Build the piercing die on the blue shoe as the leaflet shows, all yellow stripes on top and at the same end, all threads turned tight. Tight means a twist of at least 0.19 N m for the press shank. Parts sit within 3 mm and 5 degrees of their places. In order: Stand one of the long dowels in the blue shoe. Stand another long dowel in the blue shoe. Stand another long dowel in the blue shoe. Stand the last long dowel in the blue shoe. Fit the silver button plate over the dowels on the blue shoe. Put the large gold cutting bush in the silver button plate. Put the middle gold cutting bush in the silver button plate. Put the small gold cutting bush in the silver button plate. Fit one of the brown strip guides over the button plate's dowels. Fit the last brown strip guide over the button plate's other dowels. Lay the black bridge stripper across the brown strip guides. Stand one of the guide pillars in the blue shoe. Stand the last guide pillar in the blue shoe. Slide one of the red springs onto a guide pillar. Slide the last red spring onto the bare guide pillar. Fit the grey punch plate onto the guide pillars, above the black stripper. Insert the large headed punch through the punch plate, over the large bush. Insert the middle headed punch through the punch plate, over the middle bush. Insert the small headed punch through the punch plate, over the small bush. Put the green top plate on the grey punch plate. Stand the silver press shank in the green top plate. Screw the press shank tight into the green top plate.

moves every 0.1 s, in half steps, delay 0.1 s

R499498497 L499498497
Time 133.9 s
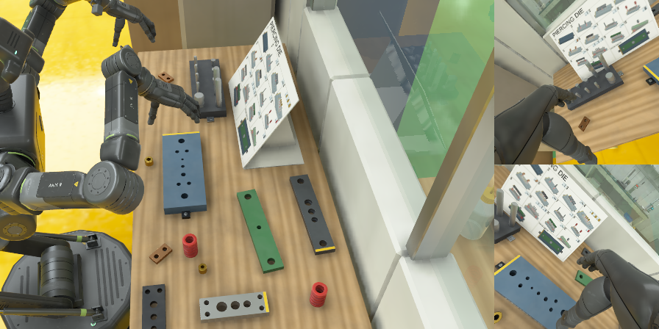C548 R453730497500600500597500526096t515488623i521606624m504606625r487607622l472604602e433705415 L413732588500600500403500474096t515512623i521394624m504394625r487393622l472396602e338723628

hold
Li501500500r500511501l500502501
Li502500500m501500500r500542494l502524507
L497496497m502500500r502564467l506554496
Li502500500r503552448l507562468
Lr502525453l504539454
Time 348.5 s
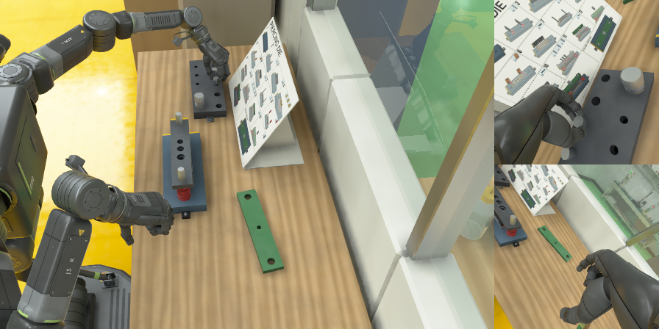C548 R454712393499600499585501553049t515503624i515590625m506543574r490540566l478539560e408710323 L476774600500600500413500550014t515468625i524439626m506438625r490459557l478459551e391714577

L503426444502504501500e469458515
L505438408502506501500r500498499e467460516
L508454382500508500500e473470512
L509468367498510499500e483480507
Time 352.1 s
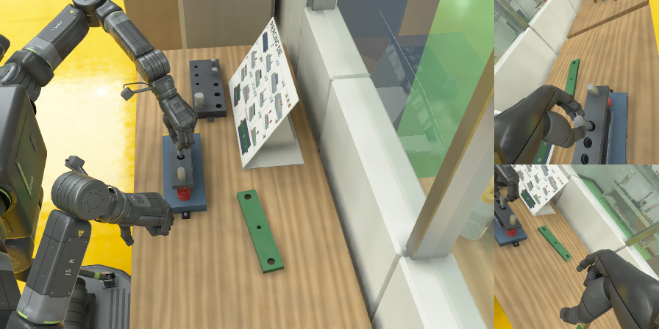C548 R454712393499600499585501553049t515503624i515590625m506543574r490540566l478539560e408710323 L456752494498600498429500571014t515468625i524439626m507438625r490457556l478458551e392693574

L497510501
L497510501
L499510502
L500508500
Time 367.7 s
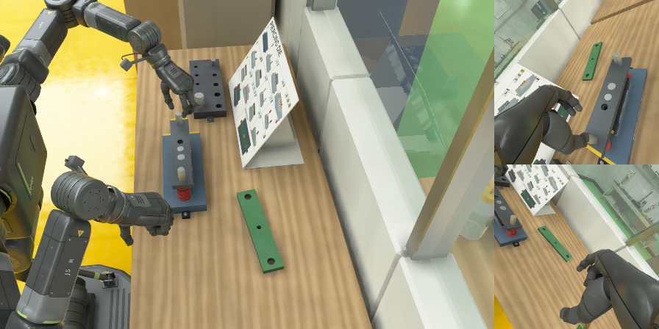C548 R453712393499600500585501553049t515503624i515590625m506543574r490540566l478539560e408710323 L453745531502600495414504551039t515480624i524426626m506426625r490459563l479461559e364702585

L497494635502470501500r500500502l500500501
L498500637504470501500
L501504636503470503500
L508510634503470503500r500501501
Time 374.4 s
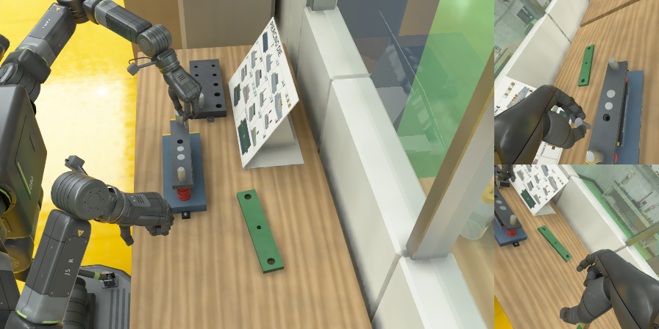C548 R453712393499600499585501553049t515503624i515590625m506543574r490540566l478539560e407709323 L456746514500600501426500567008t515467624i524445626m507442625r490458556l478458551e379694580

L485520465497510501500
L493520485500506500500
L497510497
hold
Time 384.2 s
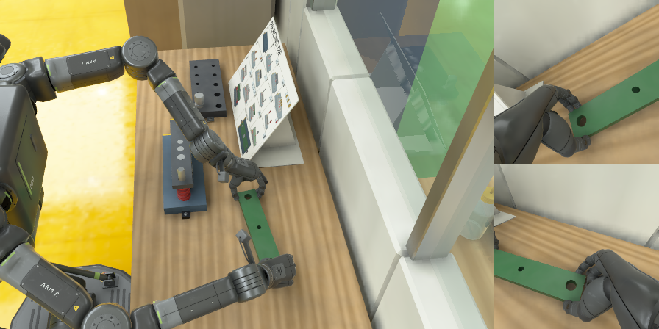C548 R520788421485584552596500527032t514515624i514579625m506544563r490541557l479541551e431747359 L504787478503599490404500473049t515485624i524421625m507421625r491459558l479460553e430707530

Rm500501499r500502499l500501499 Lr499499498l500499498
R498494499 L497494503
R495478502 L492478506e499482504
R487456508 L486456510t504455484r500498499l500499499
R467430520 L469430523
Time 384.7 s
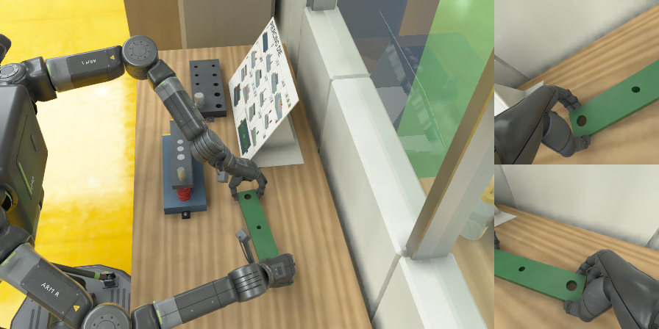C548 R519787421484584552596501527032t513515624i513579625m506545562r490543556l478542551e431746357 L503786478502599490404500473049t516485624i524420626m507420625r490459556l478459551e429704532

R448414533 L449410535
R436410543e497486480 L435412545e462440561
R435416547e497476478 L433420551500500500500e455446561
R433424553e500476481 L435430558e451454566
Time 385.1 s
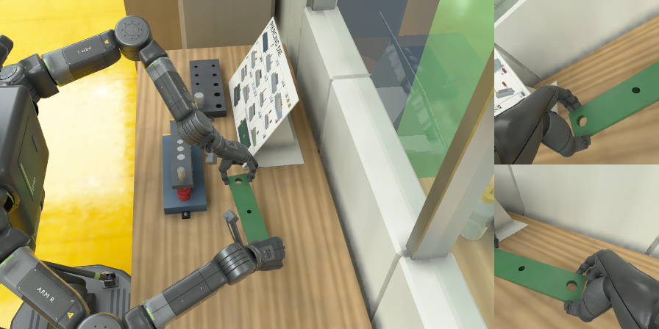C548 R509772428485584552596500527032t513515624i513579625m506545562r490543556l478542551e429743351 L493771485504599490404501473049t516485624i524421626m507420625r490457556l478458551e421692544

R431434556500504500500e502480488 L438436561499502502500e442462569
R427438561500506500500e505488498 L436440567500506500500e434468572
R422440564500508500500e507488505 L435442568500508500500e428476572
R422444566502508501500e512490513 L435446570500508500500e422482570
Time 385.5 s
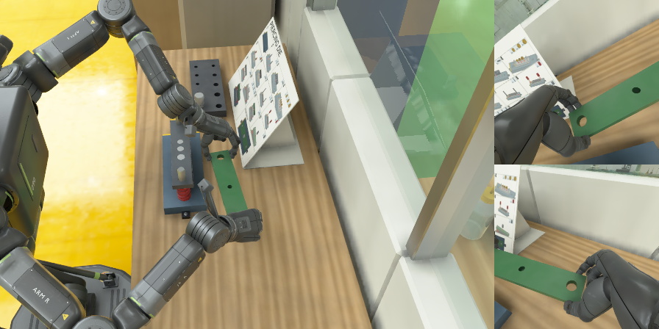C548 R495761440487584552597500524032t513515624i513579625m506545562r490543556l478542551e429740349 L481760497503599490403501475049t516485624i524421626m507420625r490457556l478458551e408686559

R422446566502508501500 L437446571500508500500e418490564
R422448566500508500500 L437450571500508500500e412498562
R422450566500508500500 L437452571500508500500e407506560
R419456567500508500500 L434458572500508500500e402514556
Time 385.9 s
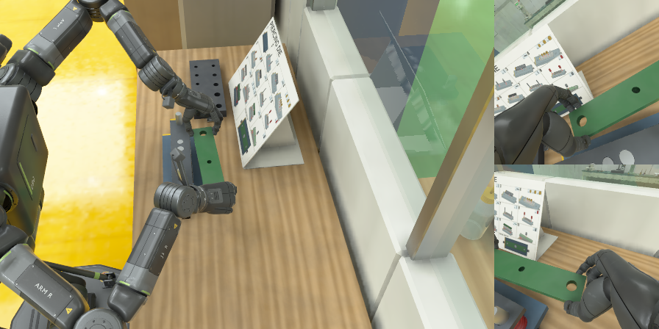C548 R480751453490584553598500519032t513515624i513579625m506545562r490543556l478542551e433738354 L468750512503599490402501480049t516485624i524421626m507420625r490457556l478458551e389685573

R419466567500508500500 L435466570502508501500
R426480561499506502500 L439480565501506503500
R435494553499506502500 L448492556499506502500
R455506537 L463506538
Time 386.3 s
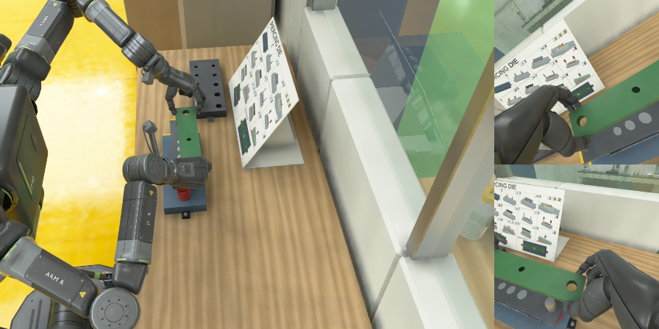C548 R464747467492584554599500514032t513515624i513579625m506545562r490543556l478542551e438739366 L455746526502599490401500485049t516485624i524421626m507420625r490457556l478458551e370692582

R472512520 L477510522e467538516
R488506504 L489504507e487526508
R494500498502502501500 Le495510502
hold
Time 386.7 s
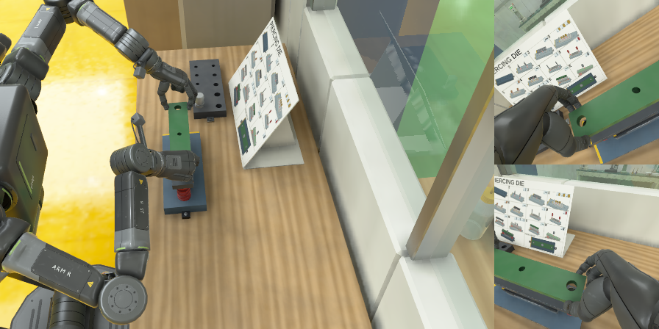C548 R459749472493584554599500513032t513515624i513579625m506545562r490543556l478542551e439741369 L452749531501599489401500487049t515485624i524421626m507420625r490457556l478458551e366697584

hold
hold
hold
L497494497
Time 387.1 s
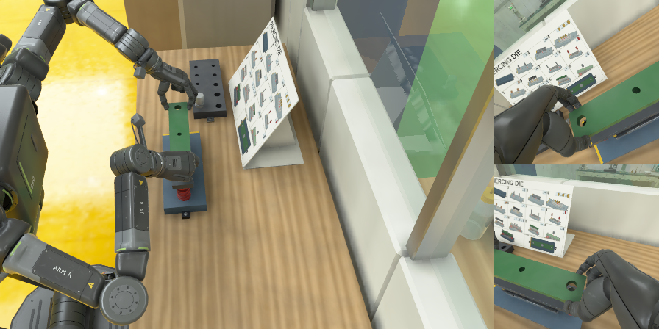C548 R459749472493584554599500512032t513515624i513579625m506545562r490543556l478542551e439741369 L452748531501599490401500486049t515485624i524421626m507420625r490457556l478458551e366697584

R498494493 L498494495
R499494491 L496492492
hold
L497492497t506455484
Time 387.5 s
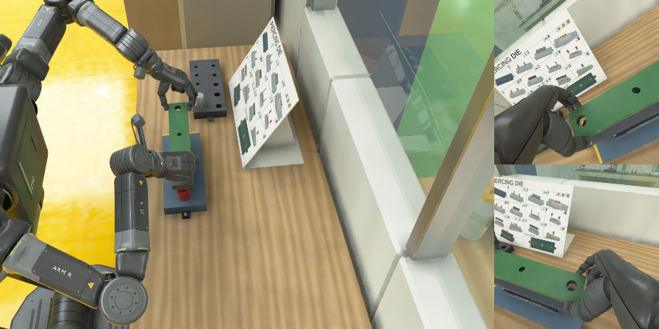C548 R459749471493584554599500512032t513515624i513579625m506545562r490543556l478542551e439741369 L452748530501599490401500486049t515485624i524421626m507420625r490457556l478458551e367697584

L498492499501502498500
R497494497
L496494499
R494498498498502499500 L496498499
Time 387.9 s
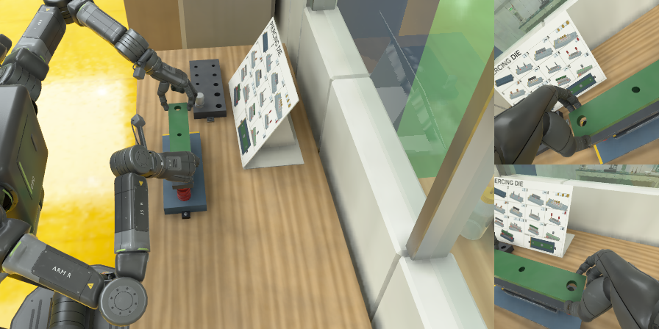C548 R459750471493584554599500512032t513515624i513579625m506545562r490543556l478542551e439741369 L452748530501599490401500487049t516485624i524421626m507421625r490457556l478458551e366697584

R494500498 L496500501
R496500499 L497500501
R497500497 L498500499
R498502495 L499502497
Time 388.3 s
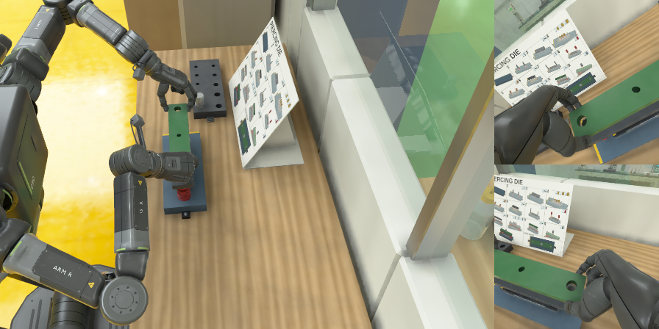C548 R459751472493584553599500512032t513515624i513579625m506545562r490543556l478542551e439742370 L451750531502599490401500488049t516485624i524421626m507421625r490457556l478458551e366698584

R498504495 L497502497
R498506495 L497502497500500500500
R497506497 L497502497
R499506497 L499504497
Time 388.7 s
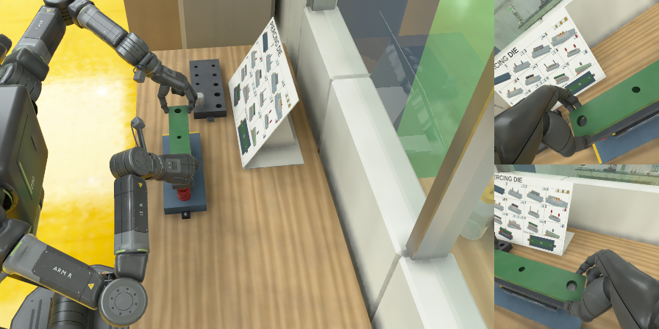C548 R459753472493584554599500512032t513515624i513579625m506545562r490543556l478542551e438743369 L451752531501599490401500488049t516485624i524421626m507421625r490457556l478458551e366699584

R499504496 L499504497
R498504495 L499504497
R498504495 L497502497
R498504495 L497502497
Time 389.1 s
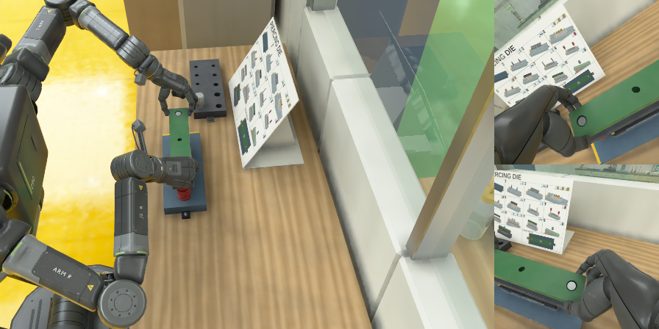C548 R459755472493584553599500512032t513515624i513579625m506545562r490543556l478542551e437745369 L452754531501599490401500488049t516485624i524421626m507421625r490457556l478458551e367699584

R499504497 L496502499
R499504497 L496504499
R498504495 L497504497
R498504495 L499504497
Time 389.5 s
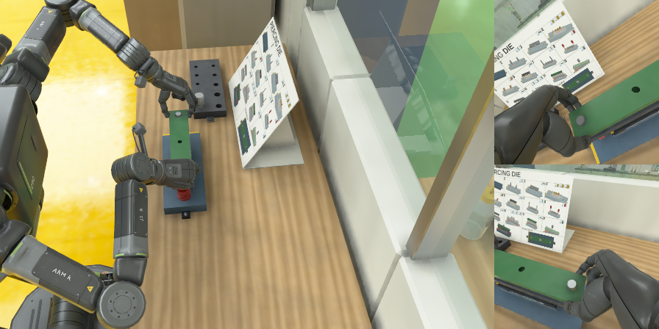C548 R459757472493584554599500512032t513515624i513579625m506545562r490543556l478542551e436746368 L451757531501599490401500488049t516485624i524421626m507421625r490457556l478458551e367700584

R498504495 L499502497
R499506497 L499504497
R499506496 L497504497
R497504497 L496504499
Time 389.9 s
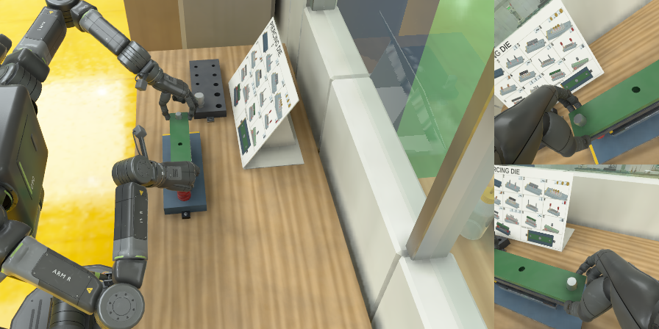C548 R459760472493584553599500512032t513515624i513579625m506545562r490543556l478542551e435747368 L452759531501599490401500488049t516485624i524421626m507421625r490457556l478458551e367701584

R498504495e498498495 L497502497
R497504497e499500497 L499502497
R499502496e499500497 L499500497
Re500502500
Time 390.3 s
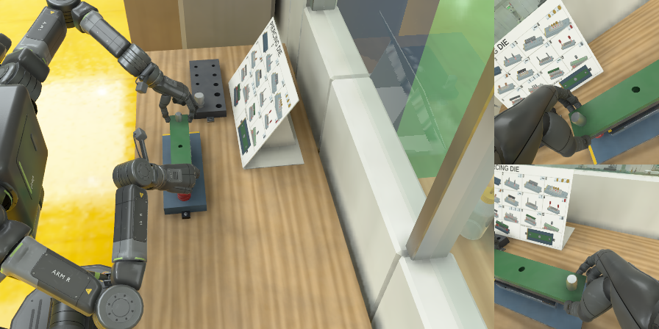C548 R459761472493584554599500512032t513515624i513579625m506545562r490543556l478542551e435747367 L452761531501599490401500488049t516485624i524421626m507421625r490457556l478458551e367701584

hold
hold
R499494497 L499492497
hold
hold
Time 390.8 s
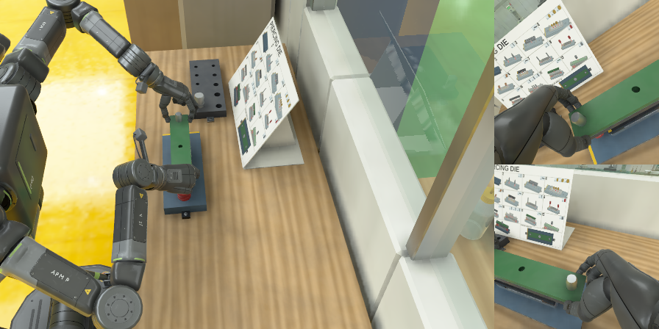C548 R459761472493584553599500512032t513515624i513579625m506545562r490543556l478542551e435747367 L452761531501599490401500488049t516485624i524421626m507421625r490457556l478458551e368701584

hold
R497494497
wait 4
R499500497500500500500t504524495i504475495 L497498497t501476495i499512498m499512497
R499502497t501500500i500499500 L497502497t499500500i500501500m500501500
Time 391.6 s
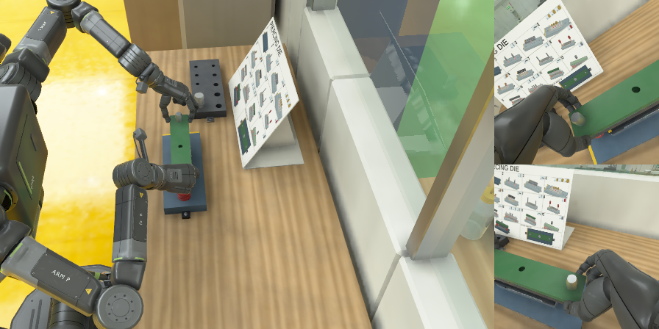C548 R459761472493584554599500512032t513515624i513579625m506545562r490543556l478542551e435747367 L452761530501599490401500488050t516485624i524421626m507421625r490457556l478458551e368701584

R499504497t500499500i500501500 Lt500501500i500499500m500499500
Rt499499500i499502500 Lt501501500i500498500m500499500
Rt500499500i500502500 Lt501501500i500498500m500498500
Rt500499500i500502500 Lt501502500i500498500m500498500
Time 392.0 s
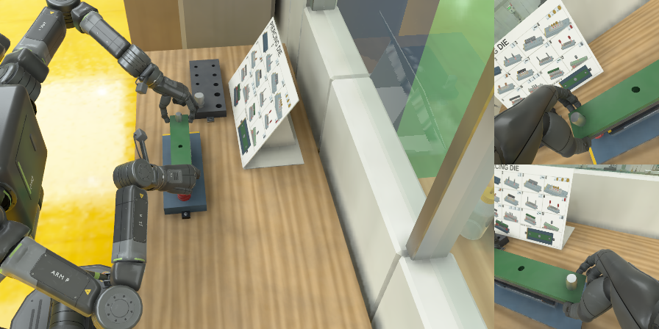C548 R459762472493584553599500512037t513512624i513582625m506545562r490543556l478542551e435748367 L451761530502599490401500488055t516488624i524418626m507418625r490457556l478458551e368701584

Rt501491499i501508500m500499504r500500503l500499503 L498500499t500509500i500492500m500492500r500501504l500502503
Rt501490500i501510500m500498507r500499504 Lt499508500i500491500m500490500l500501503
Rt501493500i501507500m500499508r500498507l501498506 Lt499505500i499494500m500493500r500502507l501502506
Ri501501500m500499507l500499503 L499496497i499500500m500499500l501501503
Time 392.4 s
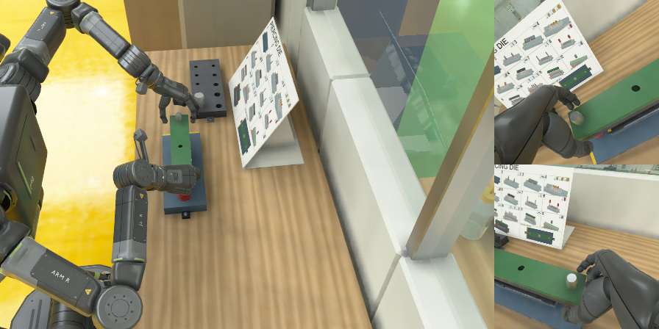C548 R459762472493584553599500512049t514503624i514591625m506543569r490542560l478540554e435748368 L451761531501599490401500488071t516495625i524409626m507409625r490458560l478459554e367701584

R499486497t501501500m500500505r500500503 L499484497t499499500i499503500m500503500r500500504l500500502
R499464497r500500502l500500502 L499460497r500500502l500500502
R498442489498498499500r500500502 L504444512502498501500i500501500r500500502
R496426475494496498500m500500501 L511444540502496501500
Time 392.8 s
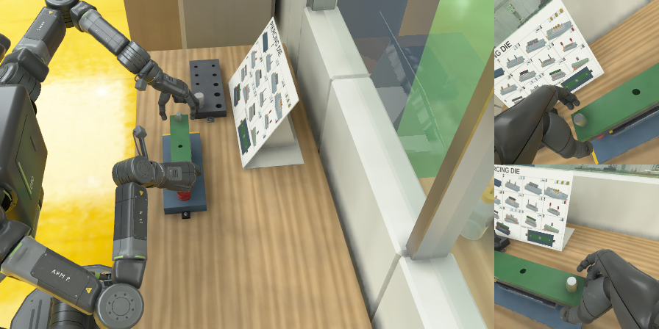C548 R459756471493584553599500512048t515504624i515590625m506543574r490541564l478540557e437745368 L452755531501599490401500487068t515495625i523412626m507412626r490459564l478460558e366700584

R496428446488490498500r500500502l500500502 L521466573506492500500r500500502l500500501
R495446411482484498500r500499501e493442430 L530500602508490501500r500501501l500500501
R495462384476482496500e475444404 L535530618509488503500
R492474372475480493500l501499501e457452400 L534542620508488503500
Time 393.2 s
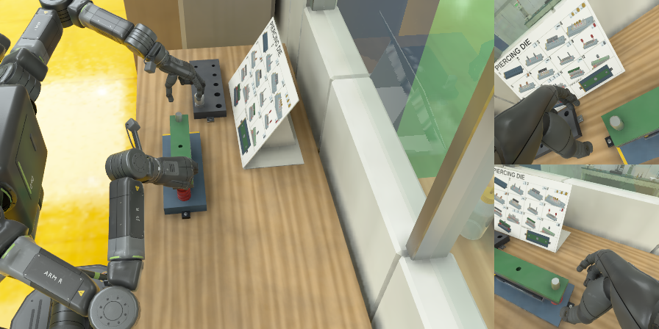C548 R458746458491589544598500520048t515504624i515590625m506543574r490540566l478540559e437737361 L456753548501600494402500482068t515495625i523412626m507412626r490460566l478460559e363701585

R493478370475480493500e444458400 L530544608508490501500l501501501
R492482372475480493500e436460405 L522544586508492501500
R490482373473478493500e428460409 L515540558506494500500
R490482373474478491500 L510536531504496499500
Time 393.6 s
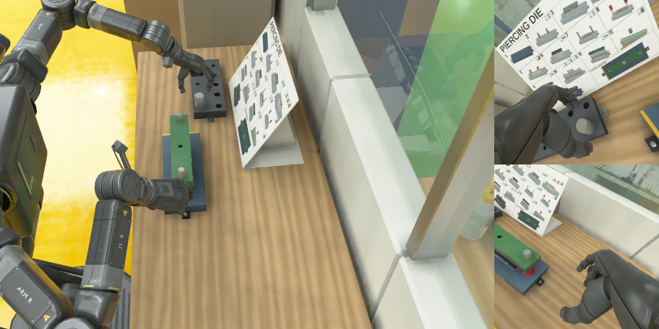C548 R456742429491597524594500535048t515504624i515590625m506543574r490540566l479539560e423726336 L462763570499600499403499475068t515495625i523412626m507412626r490460566l479461560e364704585

R491480376476480489500 L504526512
R492482378478482490500 L501512503
R491484393480482491500
R493488413484486492500
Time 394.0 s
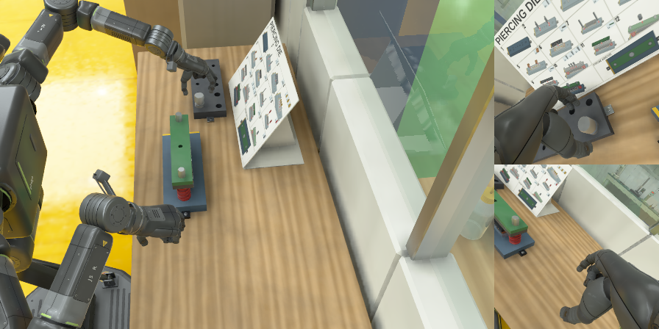C548 R455738404497600507588499547048t515504624i515590625m506543574r490540566l479539560e404719321 L463767571500600500403500474068t515495625i523412626m507412626r490460566l479461560e365704585

R496492435487490493500
R498494453491492497500
R498496470494494498500
R499496485496498499500
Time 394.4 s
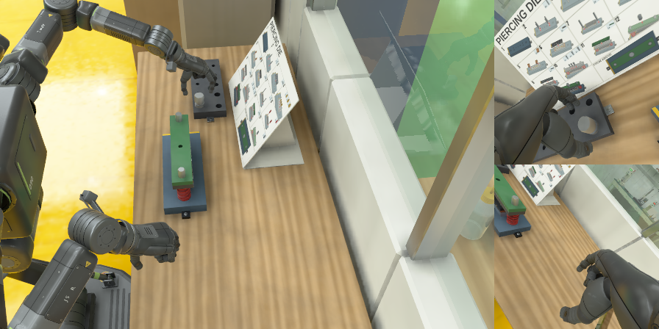C548 R454737393500600501585500553048t515504624i515590625m506543574r490540566l479539560e394715317 L463767571500600500403500474068t515495625i523412626m507412626r490460566l479461560e364704585

hold
hold
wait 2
R500500500
R502500501
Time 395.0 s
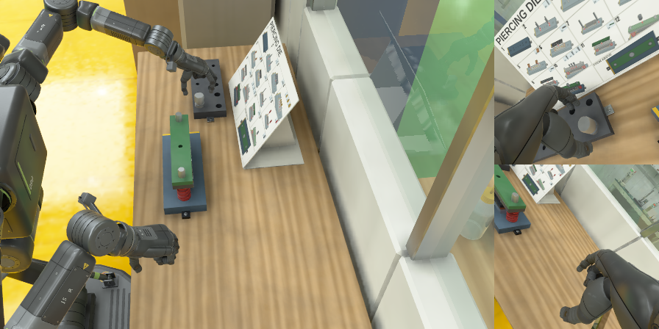C548 R454737392500600500585500553048t515504624i515590625m506543574r490540566l479539560e394715317 L463767571500600500403500474068t515495625i523412626m507412626r490460566l479461560e364704585

L502498501
R502500501
hold
hold
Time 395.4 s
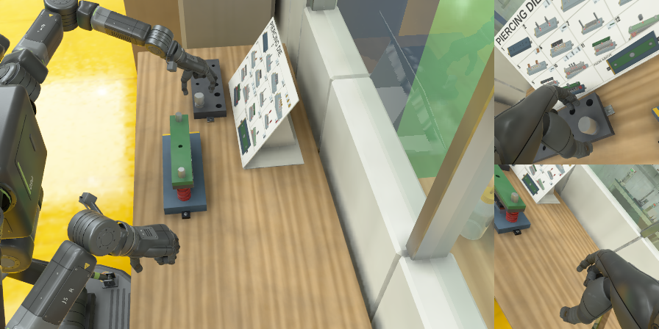C548 R454737393500600500585500553048t515504624i515590625m506543574r490540566l479539560e395715317 L463767572500600500403500474068t515495625i523412626m507412626r490460566l479461560e365704585

hold
L500514500t500496500i500504500m500505500
L500530500
L500538500t500496500m500505500
L500532500t500496500i500504500m500505500
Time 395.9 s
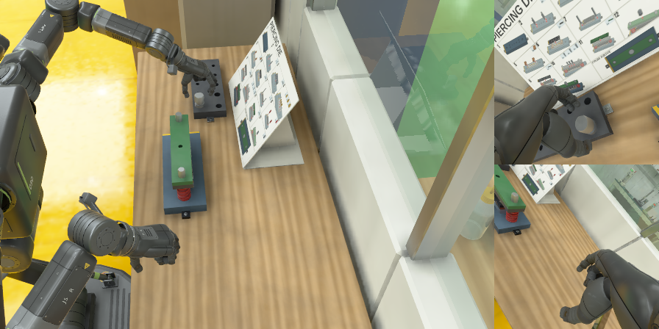C548 R454737393500600500585500553048t515504624i515590625m506543574r490540566l479539560e395715317 L463772572500600500403500474060t515491625i523416626m507416626r490460566l479461560e366705585

L500518500t500496500i500504500m500505500
Lt500496500i500505500m500505500
Lt500496500i500505500m500506500
Lt500496500i500505500m500506500
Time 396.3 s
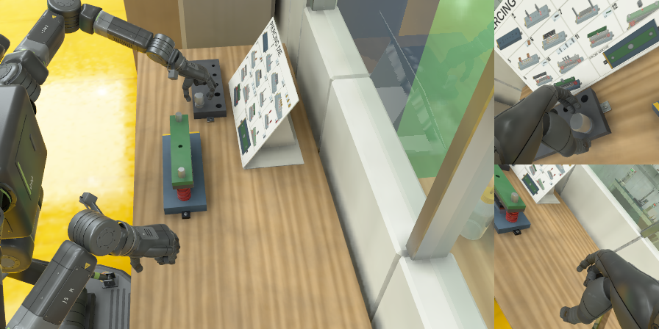C548 R454737393500600500585500553048t515504624i515590625m506543574r490540566l479539560e395715317 L463774572500600500403500474050t515487625i523421626m507422626r490460566l479461560e366706585

Lt500496500i500505500m500506500
Lt500496500i500505500m500506500
Lt500496500i500506500m500506500
Lt500496500i500506500m500506500
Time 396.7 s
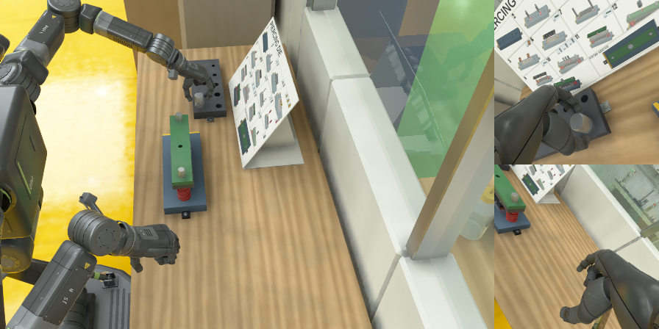C548 R454737393500600500585500553048t515504624i515590625m506543574r490540566l479539560e395715317 L463774572500600500403500474038t515482625i523427626m507430626r490460566l479461560e366706585

Lt500495500i500506500m500506500
Lt500495500i500506500m500506500
Lt500495500i500506500m500501500
Lt500495500i500506500m500499499
